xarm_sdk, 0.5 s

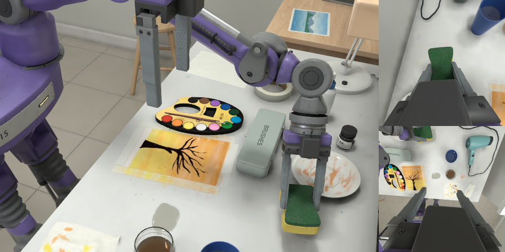R 523 -136 1130, 0 0 -100, 0 -100 0, 80. L 729 -9 824, 15 -48 -87, -96 -29 0, 48. Camera 712 -529 1416, -29 71 -65, 92 38 1
right.set_servo_cartesian([522.9, -136.0, 1130.2, -180.0, 0.0, 0.0])
right.set_gripper_position(850)
left.set_servo_cartesian([728.6, -8.6, 823.6, -179.8, -29.9, -72.9])
left.set_gripper_position(513)

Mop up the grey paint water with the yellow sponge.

right.set_servo_cartesian([523.1, -136.0, 1130.2, -180.0, 0.0, 0.0])
left.set_servo_cartesian([726.8, -8.1, 826.6, -179.9, -29.9, -72.9])
left.set_gripper_position(496)
